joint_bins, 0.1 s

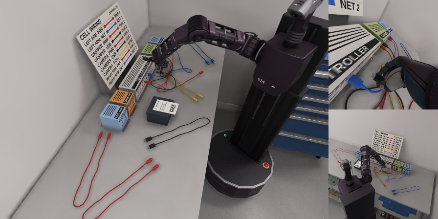R joints 121 22 137 89 -17 41 -58, 323 -549 59, 5 -8 -100, -85 -53 0, 12, tips 13 28 105, 21 52 106, 5 53 105, -9 36 47, -19 35 43. Torso joints 633. Base. Camera 993 237 831, -45 -51 -73, -74 67 0

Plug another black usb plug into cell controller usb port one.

127 129 128 126 128 129 128 0 128 128 128 128 128 128 128 128 128 128 128 128 128 128 128 128 128 128 128
